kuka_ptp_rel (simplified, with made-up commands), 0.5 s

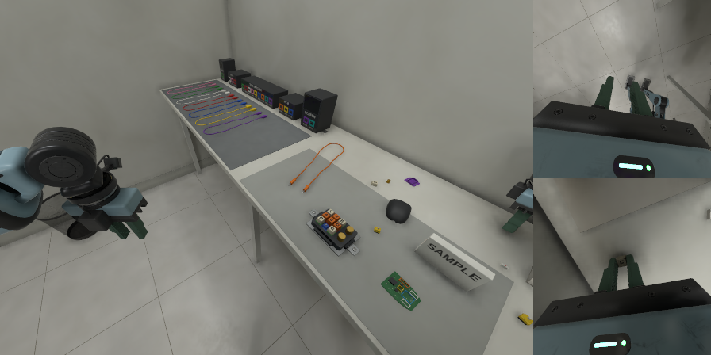R joints 103 64 -71 51 76 -94 138, 499 -660 17, -14 -7 -99, -46 89 0, 17. L joints 105 62 -70 120 87 -99 56, 440 298 80, -1 0 -100, 0 -100 0, 30. Torso joints 354. Base. Head 0 43. Camera 215 0 458, 73 0 -68, 0 -100 0

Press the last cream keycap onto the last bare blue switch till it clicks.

R: PTP_REL {A1 -0.71, A2 -1.48, A3 1.06, A4 6.07, A5 -0.21, A6 -1.66, A7 7.20}
R: GRIP(14.9)
L: PTP_REL {A1 0.02, A2 -0.03, A3 0.00, A4 0.02, A5 0.00, A6 -0.03, A7 0.05}
